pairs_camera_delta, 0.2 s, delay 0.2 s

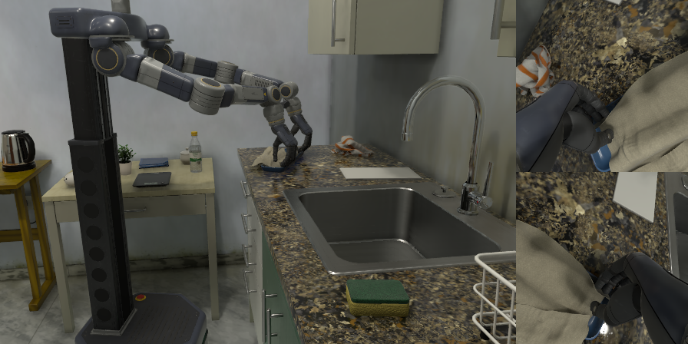R 82 -42 1558, -31 88 37, 89 40 -21, 19, tips 15 30 124, 21 64 125, 4 64 125, -13 64 122, -28 66 109. L 157 -99 1753, -31 88 36, -89 -40 21, 19, tips 15 -30 124, 21 -64 126, 4 -64 125, -13 -64 121, -28 -67 109. Base. Camera 1334, -1 -96 -27

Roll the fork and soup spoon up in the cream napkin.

R: position x=-4 y=+8 z=+3 rotation rx=-3.4 ry=+2.3 rz=-8.2 grip=-10 thumb thumb_x=+0 thumb_y=+5 thumb_z=+0 index index_x=+0 index_y=-4 index_z=+0 middle middle_x=+0 middle_y=-7 middle_z=+0 ring ring_x=+0 ring_y=-6 ring_z=+0 little little_x=+0 little_y=-7 little_z=+0 | L: position x=-2 y=+5 z=+3 rotation rx=-2.5 ry=+2.7 rz=-8.2 grip=-12 thumb thumb_x=+0 thumb_y=-6 thumb_z=+0 index index_x=+0 index_y=+7 index_z=+0 middle middle_x=+0 middle_y=+6 middle_z=+0 ring ring_x=+0 ring_y=+6 ring_z=+0 little little_x=+1 little_y=+7 little_z=+0 | base forward=+0 left=+0 turn_left=+0.0
